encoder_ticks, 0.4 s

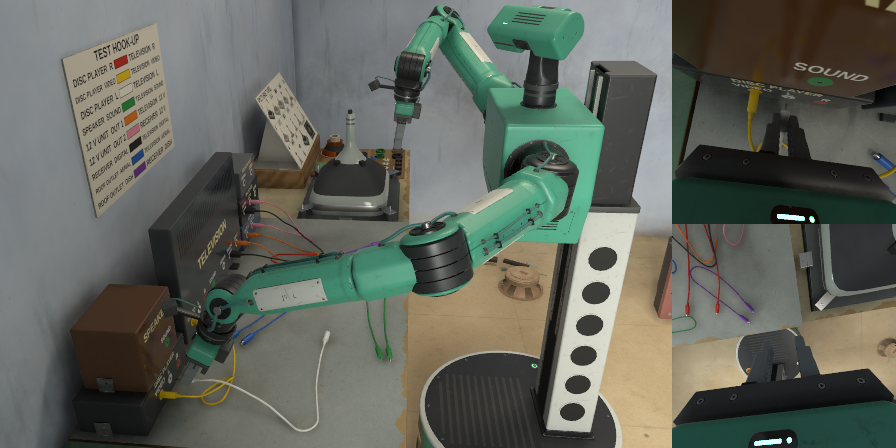R joints 139 52 -113 139 -66 79 -100, 374 -196 270, 14 0 -99, 0 -100 0, 30. L joints 95 58 -116 70 93 -42 14, 754 536 42, 49 0 -87, 0 -100 0, 11. Torso joints 532. Base. Camera 357 1402 809, 11 -89 -44, -99 -11 -2
3631,2637,762,3625,1294,2948,908,30,3132,2704,728,2847,3109,1573,2208,11,532,0,0,2048

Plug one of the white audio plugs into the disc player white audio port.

3631,2637,762,3625,1295,2948,908,30,3120,2682,741,2811,3125,1570,2188,0,532,0,0,2048
